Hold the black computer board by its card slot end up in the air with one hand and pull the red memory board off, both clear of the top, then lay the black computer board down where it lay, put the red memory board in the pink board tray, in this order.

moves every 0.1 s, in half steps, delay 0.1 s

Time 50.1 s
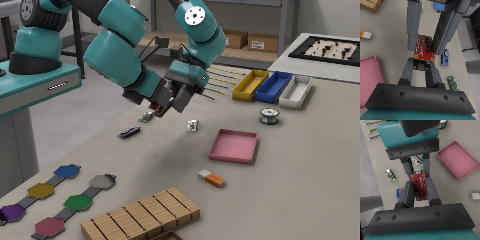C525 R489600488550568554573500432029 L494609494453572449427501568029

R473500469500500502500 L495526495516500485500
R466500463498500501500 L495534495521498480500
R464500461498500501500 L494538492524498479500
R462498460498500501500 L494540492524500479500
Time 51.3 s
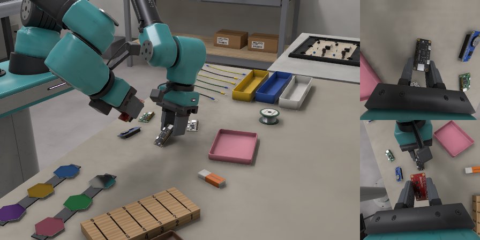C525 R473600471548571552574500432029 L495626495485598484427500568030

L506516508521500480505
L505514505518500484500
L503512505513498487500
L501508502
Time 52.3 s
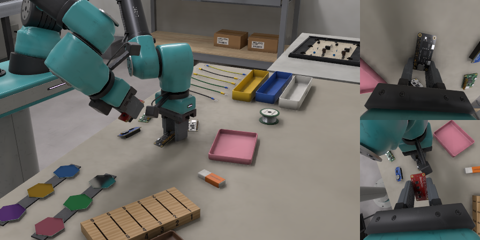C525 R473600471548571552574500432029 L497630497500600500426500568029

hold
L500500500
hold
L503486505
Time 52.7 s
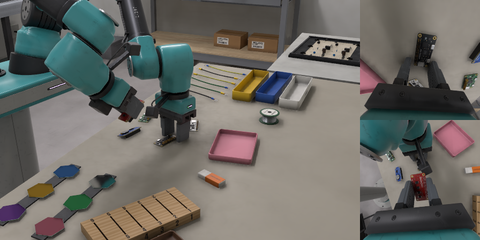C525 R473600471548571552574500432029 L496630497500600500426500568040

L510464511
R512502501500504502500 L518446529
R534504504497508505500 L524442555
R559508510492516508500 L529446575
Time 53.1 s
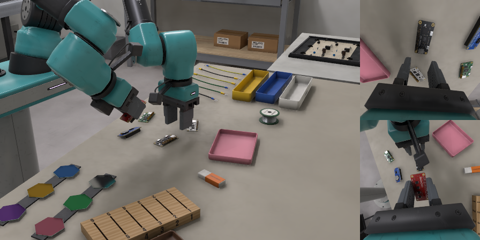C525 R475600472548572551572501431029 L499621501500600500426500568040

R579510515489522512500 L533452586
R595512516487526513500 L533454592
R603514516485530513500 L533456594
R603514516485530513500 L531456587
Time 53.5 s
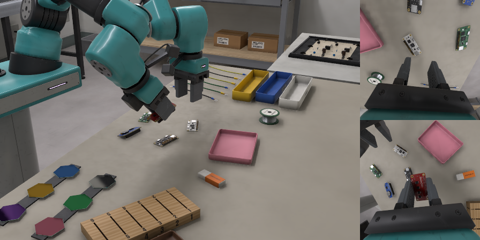C525 R493602475548580537560501420029 L506611520500600499426501568040

R606514519484530515500 L532456588
R607514517484532515500 L530460581
R605514517484532515500 L523468567
R595518516485528513500 L515480543
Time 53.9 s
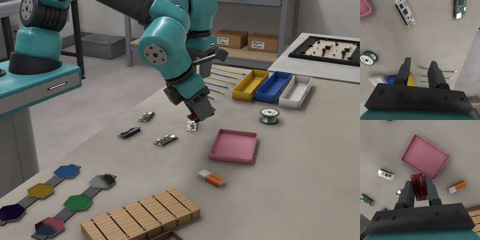C525 R513605478545587520543498410029 L512603537500600499426501568040

R581526515487524509500 L506492518
R564534509490518508500 L501498504
R540542505493512504500
R514544501
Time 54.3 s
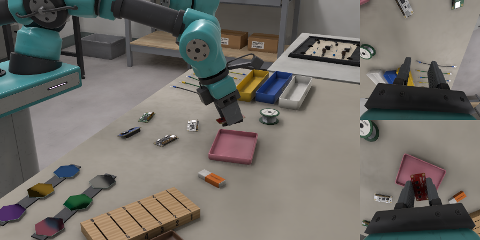C525 R530610481539592504528493404029 L514600543500600500426500568040

R502526499 L500500498
R500510500
hold
hold
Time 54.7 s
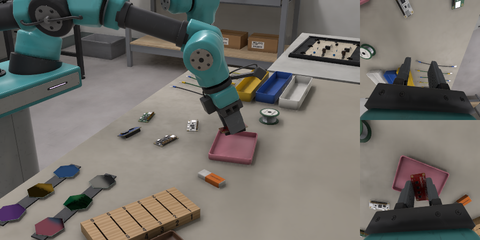C525 R532616481539592502525491404029 L514600543500600500426500568040

R502514499
R504528499
R504538499
R504534499
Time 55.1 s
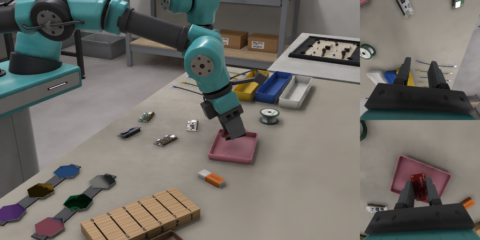C525 R533621481539592502525491404029 L514600543500600500426500568040

R502530499
R500522500
R500510500
R500504500
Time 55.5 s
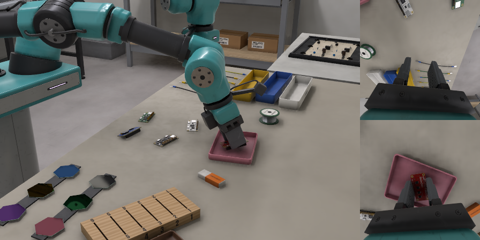C525 R533626481539592502525491404029 L514600542500600500426500568040

hold
hold
R500500500502500500517
hold
R500500500
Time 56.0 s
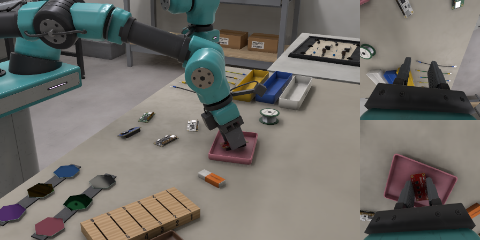C525 R533626481539592502525491404029 L514600543500600500426500568040

hold
R500496500
R500474500
R500446500
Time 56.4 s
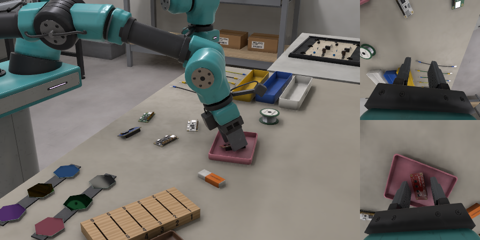C525 R533626481539592503525492404046 L514600542500600500426500568040

R500420500
R500406500
R500416500
R500434500
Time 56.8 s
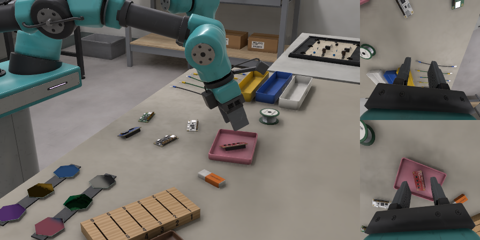C525 R533613481539592502525492404046 L514600543500600500426500568040

R500464500
R500488500
hold
hold
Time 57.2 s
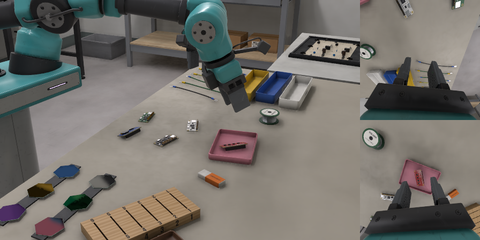C525 R533601481539592503525492404046 L514600542500600500426500568040

hold
hold
hold
hold
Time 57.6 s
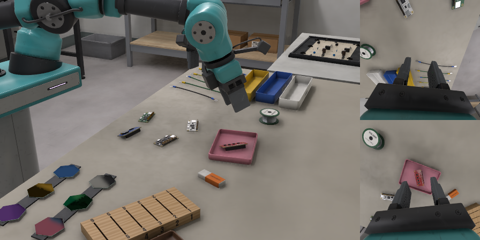C525 R533601481539592503525492404046 L514600543500600500426500568040

hold
hold
hold
hold
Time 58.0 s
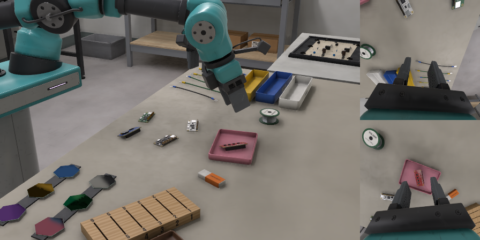C525 R533601481539592503525492404046 L514600543500600500426500568040

done
